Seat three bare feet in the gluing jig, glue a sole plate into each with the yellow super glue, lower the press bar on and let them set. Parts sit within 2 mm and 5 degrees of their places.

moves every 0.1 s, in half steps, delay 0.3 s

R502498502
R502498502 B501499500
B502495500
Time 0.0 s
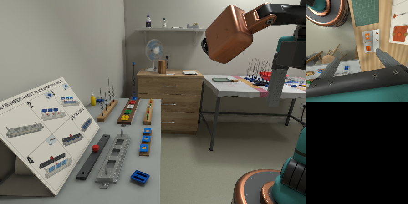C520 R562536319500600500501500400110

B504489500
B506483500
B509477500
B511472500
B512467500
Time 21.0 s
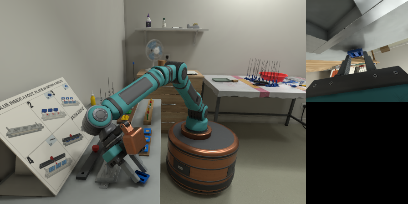C520 R493609363565568467546500589037

hold
R503474501498502501500
R501456502498504501500
R495448503498516501500
R486456503499530503500
R471470514501552502500
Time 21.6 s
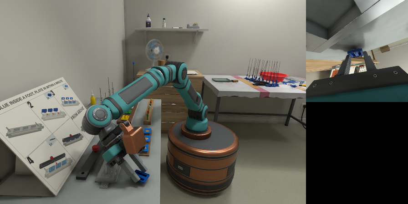C520 R493607363565568466546500589037

R457474529499568503500
R442474552500576500500
R430470568500580500500
R422468573500580500500
R420470566502582501500
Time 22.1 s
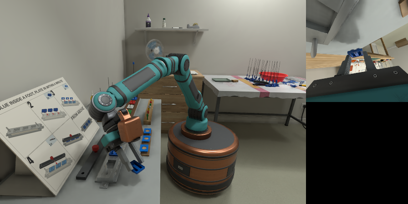C520 R488600365551568448571500571037

R421484541502582501500
R426500514500578500500
R442524493499562502500
R460536484498544502500
R481532487
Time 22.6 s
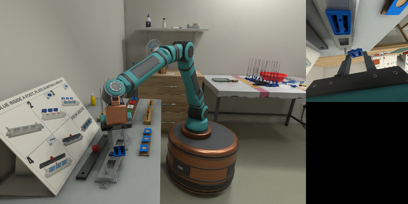C520 R472595377515569429598499520037

hold
R498502500500504502500
hold
hold
hold
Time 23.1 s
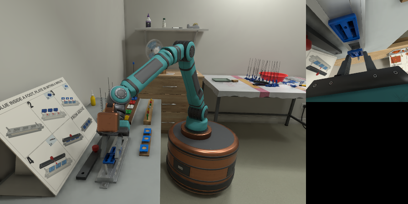C520 R465601375497568427600499495037

R502506502498500500500
R502516502
R502522502
R502522502
R502516502
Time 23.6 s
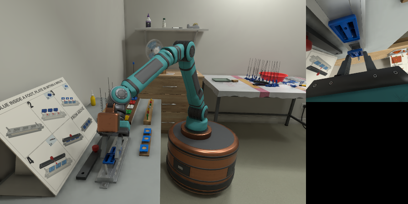C520 R465602375496568427600500495037

hold
R502502500
R502498500498500500510
R502498502498500500509
hold
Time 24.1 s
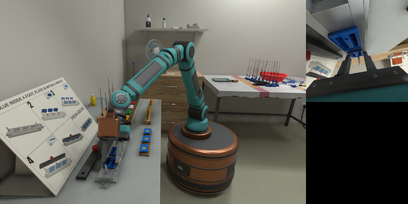C520 R465606375496568426600500495037

hold
hold
hold
hold
hold
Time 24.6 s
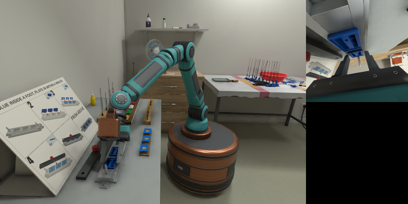C520 R465606375496567426600500495046

R500478502500502498500
R500458506502504496500
R493442522501514486500
R487440541500526474500
R477446562501538460500
R471450576502548449506
R467450587502554445500
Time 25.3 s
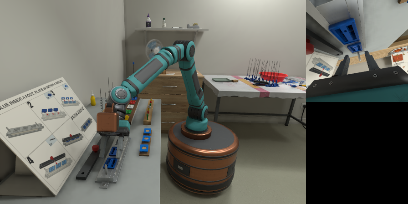C520 R464600377496568426599495490046

R463444595504556445500
R463440597505554445500
R461436600506554446500
R460432601508554446500
R460426603509554448500
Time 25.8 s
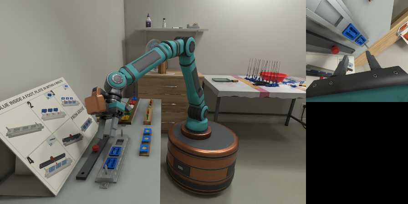C520 R457590393496570429581461457052

R458426604510554449500
R456426604511554449500
R454428603510554450500
R452432604512556450500
R452436605513558452500
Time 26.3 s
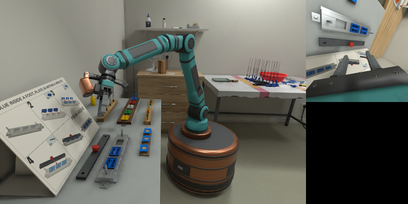C520 R448576415497575434538440430052

R452444604514560452500
R449454604514560450500
R445468602514562450500
R440488599513562451500
R439508593514564451500
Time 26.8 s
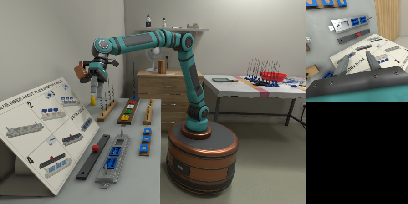C520 R438563436499581442484442420052

R439534586514564453500
R439556579515562454500
R443574565512556458500
R447584552511550462500
R454590541509544470500
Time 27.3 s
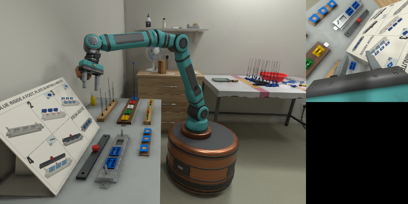C520 R425564456505586449432465436052

R460594532509538473500
R465596525509534478500
R470598519507528479500
R479588511506522485500
R486574504503514491500
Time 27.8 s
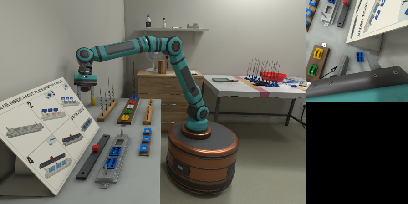C520 R414582466510588453408490462052

R494544500502508494500
hold
R499504502
R501498502
hold
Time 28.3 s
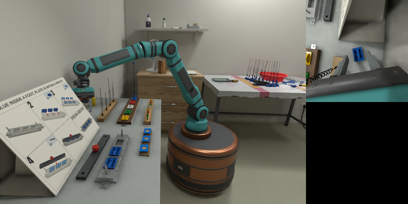C520 R410598467512588454403500474052

hold
R503518497
R504538491
R506554487
R506552487
R506536491
R505518495
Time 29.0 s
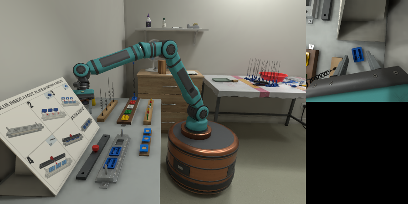C520 R410602466513588455403500474052

hold
hold
R502496501499500502494
hold
hold
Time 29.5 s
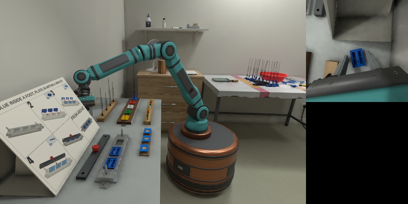C520 R411610464512588454403500474052

R501498502500500500494
R501498502
R501498502500500500494
hold
R502496501500500500494
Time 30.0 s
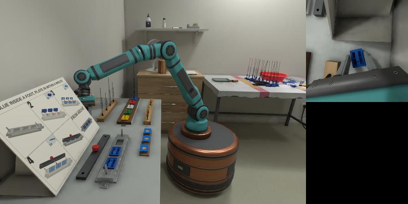C520 R411609464512588454403500474040

hold
hold
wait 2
R501474502500502500500
R503450505
R504420509500504500500
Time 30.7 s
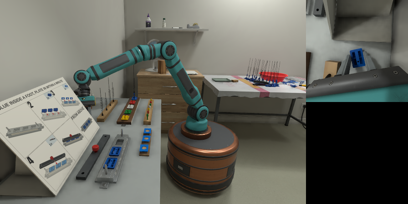C520 R411610464512588455403500474037

R505398512501508502500
R507386514501512502500
R511378515501514502500
R521376507500516502500
R536374495500518502500
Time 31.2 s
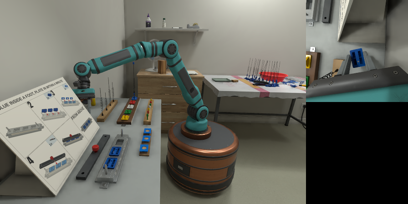C520 R411599465511588455403500477037

R556386467500518502500
R575402444500516500500
R585432423500514500500
R593456410498510498500
R599478399498508498500
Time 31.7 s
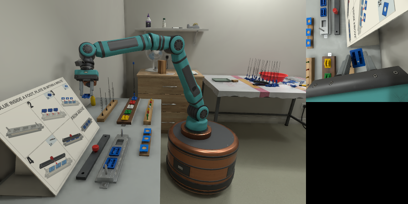C520 R418572464503589454401498490037

R604496390498506498500
R607512383498506500500
R608526382496506500500
R605544385
R600560390498504498500
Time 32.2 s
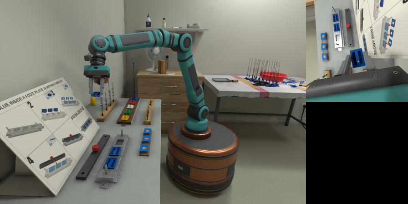C520 R438566443501589454400499497037

R591584399500506498500
R580600412500506500500
R566614432500506500500
R551614451500506500500
R533602469
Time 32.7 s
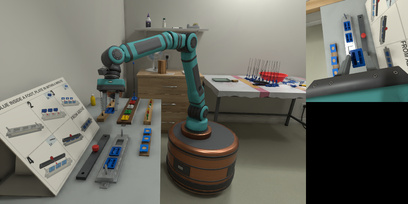C520 R457576421500588453400500501037

R519580483502504500500
R508548494
R504520500
hold
hold
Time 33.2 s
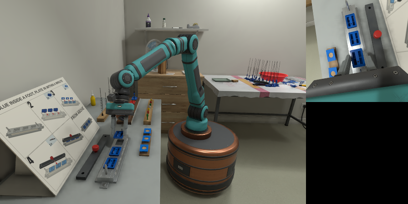C520 R467600410498589454400500505037

hold
R502506502496500500500
R500514502494500502500
R500520502
R500520502
R502516502498500500500
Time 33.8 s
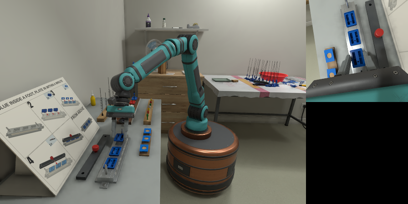C520 R467602410498589454400500505037

R502510502
hold
R500498502500500500510
R500496502500500500509
hold
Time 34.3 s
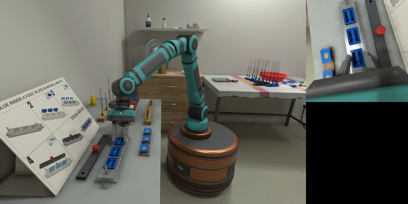C520 R467607410497587452400499505037

R502496502
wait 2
R500476504
R496454508498502500500
R479430529496508500500
R461422552494516500500
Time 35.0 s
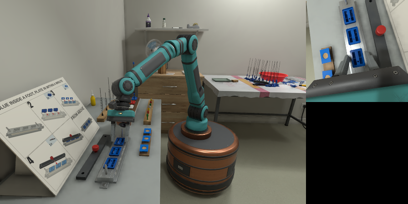C520 R467607410497587452400500505046

R445420578490520501500
R438422594490520501508
R433416609488520501500
R429410620490518503500
R429406625491514504500
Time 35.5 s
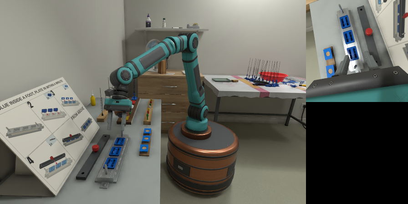C520 R461595417494586449401500512046

R433404629491510506500
R435406628491508506500
R439408628491508506500
R438412629493506506500
R438416633493506506500
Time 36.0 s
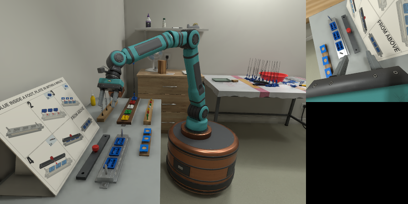C520 R446577441486582444403499524054

R437422638491504507500
R439430644489506505500
R438444650489506505500
R439458652489506505500
R443478652487506506500
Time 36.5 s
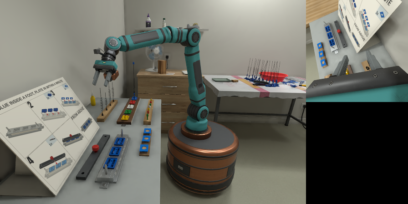C520 R433559469480577440404497528054

R445500650487506506500
R448528648485506505500
R451552643485506505500
R456574636482508504500
R461588629482508504500
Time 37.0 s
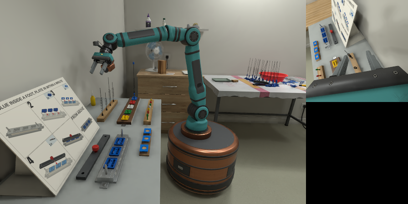C520 R420551500475571434405496532054

R465602618484508504500
R466612607484508504500
R467620591486508503500
R470622575486508503500
R474606546490506502500
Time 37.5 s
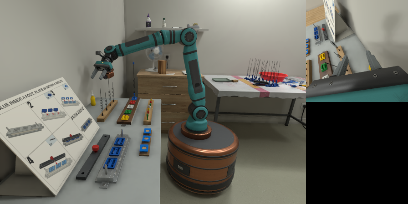C520 R410567528470561427407498537054

R479584522492504501500
R486548504
hold
hold
R502498499
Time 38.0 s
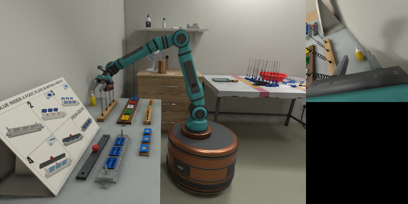C520 R404590542465554423409500541054

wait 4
R502498499
hold
hold
R498506486
R492516473
R487528462
R484532459
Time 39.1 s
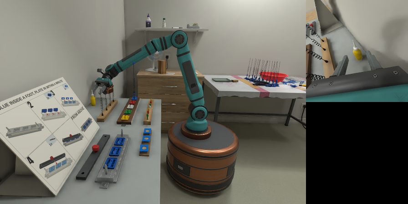C520 R403594542465553423409500542054

R486532460
R487526466
R492516477
R496508486
hold
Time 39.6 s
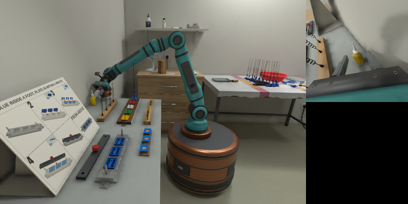C520 R400599535465553423409500541054

hold
R501496502500500500495
hold
R503498501500500500495
R502498499500500500495
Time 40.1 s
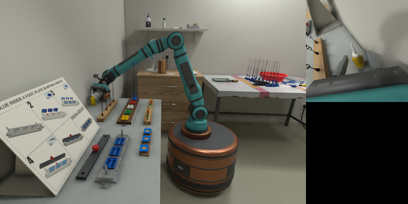C520 R399602532465553423409500542054

hold
R502496499500500500495
hold
R503496501500500500495
hold
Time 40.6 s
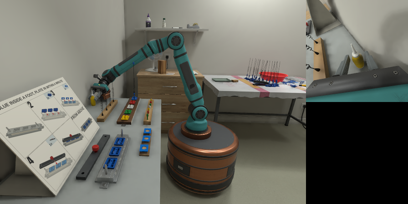C520 R399602532465553423409500542044

R501498502500500500495
hold
R501498502500500500495
hold
R502498499500500500495
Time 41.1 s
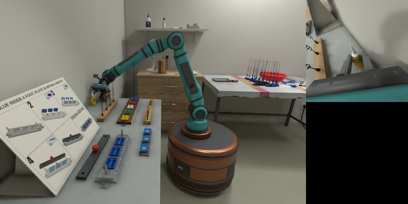C520 R399602532465553423409500542030

R502498499
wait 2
R503478501501500502500
R505456502502498504500
R509428505508494512500
R515412509515488519500
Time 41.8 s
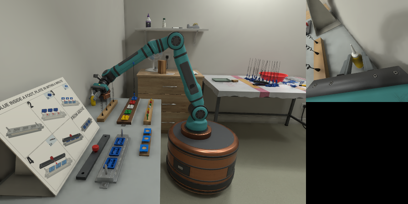C520 R399602532465553423409500542029

R519404509523482527500
R524404510527478532500
R527406503531476537500
R531406491533474541500
R533408471535474542500
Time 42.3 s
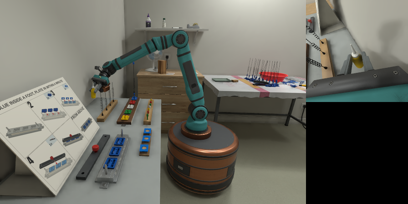C520 R401587533464556425407486534029

R536416454535476541500
R536426432536480540500
R537436416536484540500
R540448397535486537500
R541456381533488535500
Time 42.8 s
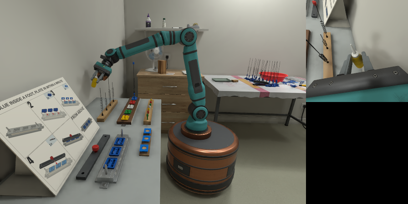C520 R407568528460563433412454509029

R538466377531492531500
R535474379528494527500
R534480378525496524500
R533486372524498521500
R534490368526498521500
